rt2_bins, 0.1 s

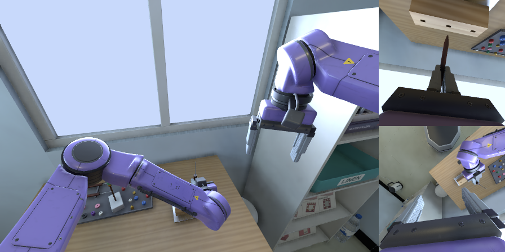R 478 -102 448, 0 0 -100, 0 100 0, 94. L 555 100 185, 77 38 -50, -44 90 1, 11. Base. Camera 138 20 699, 83 21 -51, 24 -97 0

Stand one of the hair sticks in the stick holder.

0 128 128 128 128 128 128 0 128 128 128 128 128 128 255 128 128 128
